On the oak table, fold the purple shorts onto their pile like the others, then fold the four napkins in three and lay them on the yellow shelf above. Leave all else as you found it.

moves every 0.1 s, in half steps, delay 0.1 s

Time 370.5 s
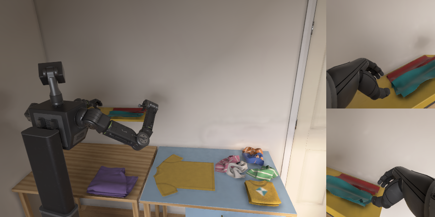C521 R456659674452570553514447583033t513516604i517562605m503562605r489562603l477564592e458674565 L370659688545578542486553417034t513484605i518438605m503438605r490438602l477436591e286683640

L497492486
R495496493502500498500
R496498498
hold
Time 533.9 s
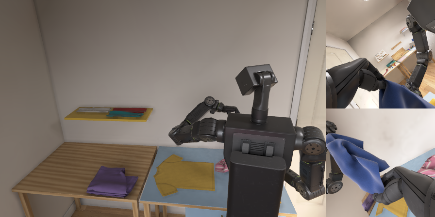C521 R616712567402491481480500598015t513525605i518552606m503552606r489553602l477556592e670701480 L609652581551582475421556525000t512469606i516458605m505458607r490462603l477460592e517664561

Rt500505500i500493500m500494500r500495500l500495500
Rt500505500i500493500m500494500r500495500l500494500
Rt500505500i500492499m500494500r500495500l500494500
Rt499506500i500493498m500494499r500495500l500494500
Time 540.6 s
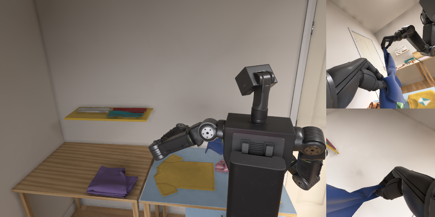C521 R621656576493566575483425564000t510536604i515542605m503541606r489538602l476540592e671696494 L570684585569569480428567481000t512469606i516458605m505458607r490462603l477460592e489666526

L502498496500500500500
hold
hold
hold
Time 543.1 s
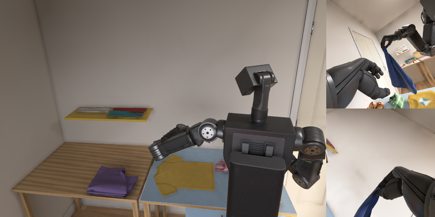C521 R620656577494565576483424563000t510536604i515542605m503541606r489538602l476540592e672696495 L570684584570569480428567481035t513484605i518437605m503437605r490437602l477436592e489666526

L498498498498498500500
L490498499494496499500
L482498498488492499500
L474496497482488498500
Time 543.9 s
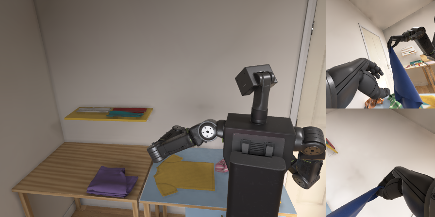C521 R620656577494565576483424563000t510536604i515542605m503541606r489538602l476540592e672696495 L564684584574564477433565464035t513484605i518437605m503437605r490437602l477436592e487666522

L480508496478486498500e503516472
L482514494478486498500e505518472
L485520492476486496500
L485526492476486496500
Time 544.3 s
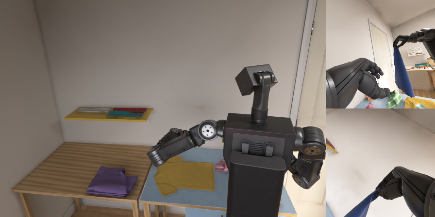C521 R620656577494565576483424563000t510536604i515542605m503541606r489538602l476540592e672696495 L561685584576560475437560451035t513484605i518437605m503437605r490437602l477436592e487668517

L487532493478486498500
L489536493478486498500
L491534493480486498500
L495530493484488498500
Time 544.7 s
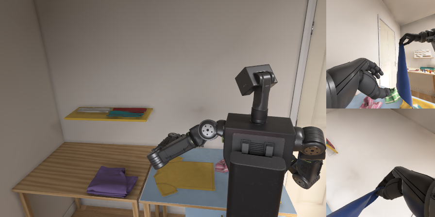C521 R620656577494565576483424563000t510536604i515542605m503541606r489538602l476540592e672696495 L558691583580554474444553436035t513484605i518437605m503437605r490437602l477436592e487670513

L497518494490494499500
hold
L500502496
hold
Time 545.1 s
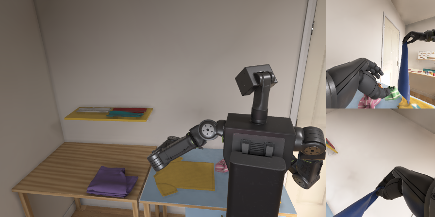C521 R620656577494565576483424563000t510536604i515542605m503541606r489538602l476540592e672696495 L557694583582551474447549431035t513484605i518437605m503437605r490437602l477436592e488671510

hold
hold
hold
hold
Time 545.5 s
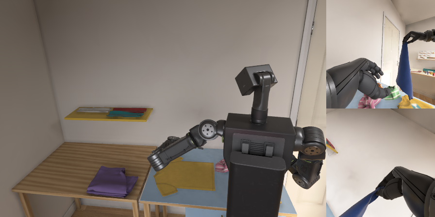C521 R620656577494565576483424563000t510536604i515542605m503541606r489538602l476540592e672696495 L557694583582551474447549431035t513484605i518437605m503437605r490437602l477436592e488671510

hold
hold
hold
hold
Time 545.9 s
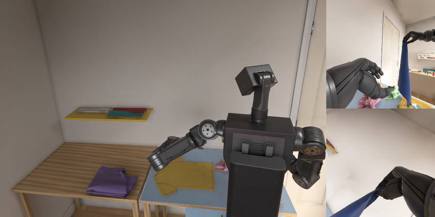C521 R620656577494565576483424563000t510536604i515542605m503541606r489538602l476540592e672696495 L557694583582551474447549431035t513484605i518437605m503437605r490437602l477436592e488671510

hold
hold
hold
hold
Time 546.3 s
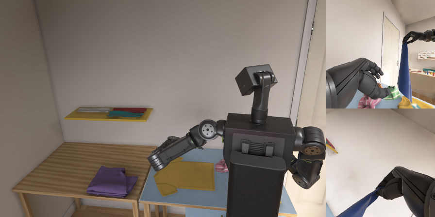C521 R620656577494565576483424563000t510536604i515542605m503541606r489538602l476540592e672696495 L557694583582551474447549431035t513484605i518437605m503437605r490437602l477436592e488671510

hold
hold
hold
hold
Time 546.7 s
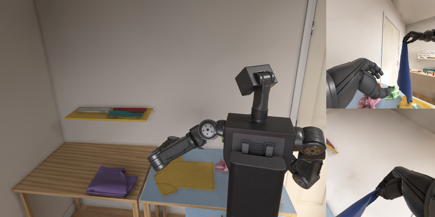C521 R620656577494565576483424563000t510536604i515542605m503541606r489538602l476540592e672696495 L557694583582551474447549431035t513484605i518437605m503437605r490437602l477436592e488671510

hold
hold
hold
hold
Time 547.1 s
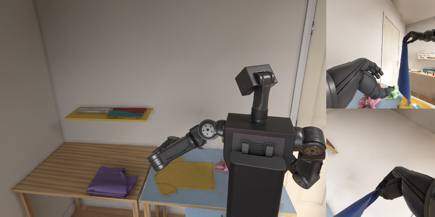C521 R620656577494565576483424563000t510536604i515542605m503541606r489538602l476540592e672696495 L557694583582551474447549431035t513484605i518437605m503437605r490437602l477436592e488671510

hold
hold
hold
hold
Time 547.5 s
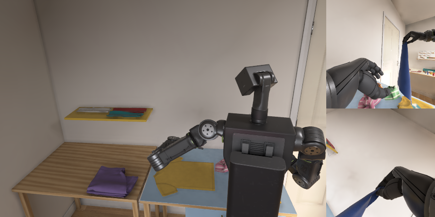C521 R620656577494565576483424563000t510536604i515542605m503541606r489538602l476540592e672696495 L557694583582551474447549431035t513484605i518437605m503437605r490437602l477436592e488671510

hold
hold
hold
hold
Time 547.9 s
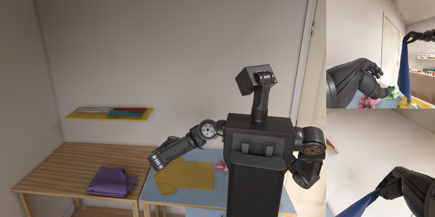C521 R620656577494565576483424563000t510536604i515542605m503541606r489538602l476540592e672696495 L557694583582551474447549431035t513484605i518437605m503437605r490437602l477436592e488671510

hold
hold
hold
hold
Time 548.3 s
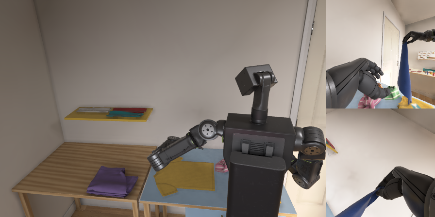C521 R620656577494565576483424563000t510536604i515542605m503541606r489538602l476540592e672696495 L557694583582551474447549431035t513484605i518437605m503437605r490437602l477436592e488671510

hold
hold
hold
hold
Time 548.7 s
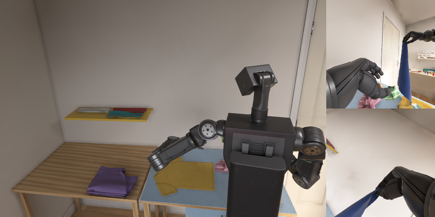C521 R620656577494565576483424563000t510536604i515542605m503541606r489538602l476540592e672696495 L557694583582551474447549431035t513484605i518437605m503437605r490437602l477436592e488671510

hold
hold
hold
hold
hold
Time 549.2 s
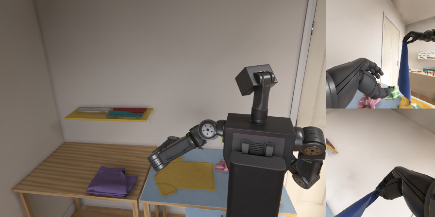C521 R620656577494565576483424563000t510536604i515542605m503541606r489538602l476540592e672696495 L557694583582551474447549431035t513484605i518437605m503437605r490437602l477436592e488671510

hold
hold
hold
hold
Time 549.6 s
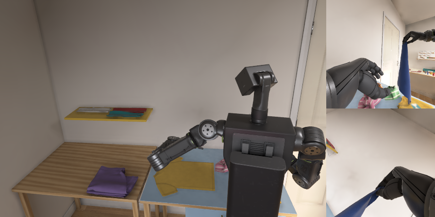C521 R620656577494565576483424563000t510536604i515542605m503541606r489538602l476540592e672696495 L557694583582551474447549431035t513484605i518437605m503437605r490437602l477436592e488671510

hold
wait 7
Lt500501500i500499501
Lt500507501i501492502m500495501r500505498l500501500
Lt500516500i501483501m501486501r501520487l502514497
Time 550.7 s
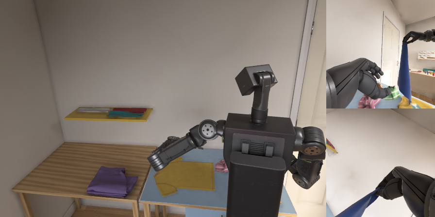C521 R620656577494565576483424563000t510536604i515542605m503541606r489538602l476540592e672696495 L557694583582551474447549431035t513484605i518436605m503437605r490437602l477436592e488671510

Lt500522499i502481500m502478501r502528470l505530482
Lt500519498i502483498m502479499r502522461l505529467
Lr501509469l502515467
Ll500503479
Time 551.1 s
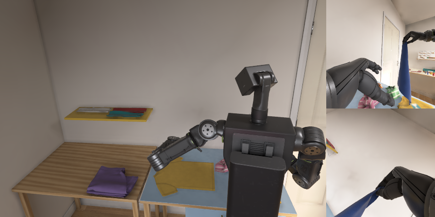C521 R620656577494565576483424563000t510536604i515542605m503541606r489538602l476540592e672696495 L557694583582551474447549431078t512506605i520415606m505416607r491466572l482465573e488671510

Ll500499491
Lt500498501i500501500m500501500r500499498
R502496496500496500500 Lt500490501i500506500m500506500l501499498
R506490497498492498500 Lt500488501i500511500m500512500
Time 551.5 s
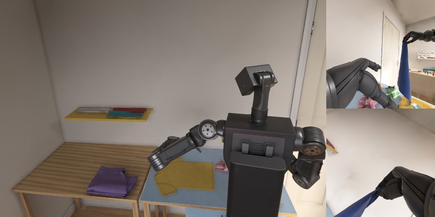C521 R620656577494565576483424563000t510536604i515542605m503541606r489538602l476540592e672696495 L557694583582551474447549431081t512510604i520414605m505411605r491467556l482468552e488671510

R510484497498488498500 Lt500490500m500512500
R516478500498482498500 Li500510499m500512500
R518474500498478498500 Lt500496499i500512500m500512500
R518472500496476498500 Lt500496499i500512500m500512500
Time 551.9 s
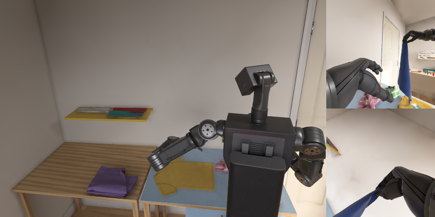C521 R621654577490566575478425563000t510536604i515542605m503541606r489538602l476540592e677693497 L557694583582551474447549431059t512496606i520426605m505425605r492466556l482467551e488671510

R516472498496476498500 Lt500491500i500511500m500512500
R516472498496476498500 Lt500490500i500505500m500505500
R514474497498474496500 Lt500491500i500504500m500505500
R514474497498474496500 Lt500498500i500501500m500501500
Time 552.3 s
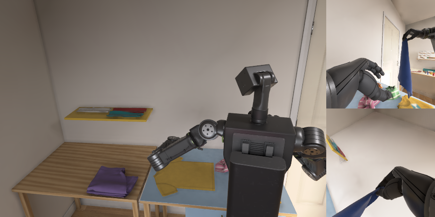C521 R624649577480568571467427560000t510536604i515542605m503541606r489538602l476540592e686686500 L558694583582551474447549431037t512489605i520440605m505439605r492466556l482467551e488671510

R514474497498476498500 Lt500497499i500504499m500505499r500500499l500500499
R514472497496476498500 Lt500497500i500501500m500501500r500501500
R512474497496476498500 Lt500496499i500501500m500501500r500501500
R512474497496474498500 Lt501491498i499503499m500503499r500500499l500500499
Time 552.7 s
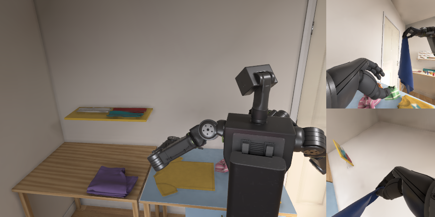C521 R625645577473569567458429556000t510536604i515542605m503541606r489538602l476540592e695679501 L558694583582551474447549431030t512484605i520443605m505442605r492466555l482467550e488671510

R512474497498474498500 Lt500498500i499500500m500501500r500499500l500501500
R513476495498476498500 Li500498501m500499501l500500501
R511476495496476498500 Lm500498501r500500501l500500501
R509478495496476498500
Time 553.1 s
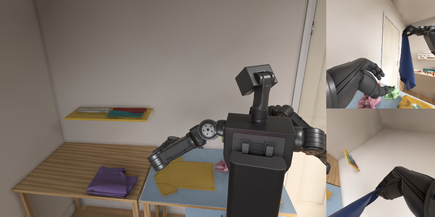C521 R627641577464571561448431551000t509536604i515541605m503541606r489538602l476540592e702671502 L557694583582551474447549431023t513479604i519443605m505443605r492466555l482467550e488671510

R506478497498476498500
R506478497498476498500
R506476497500474498500
R507478495502474500500
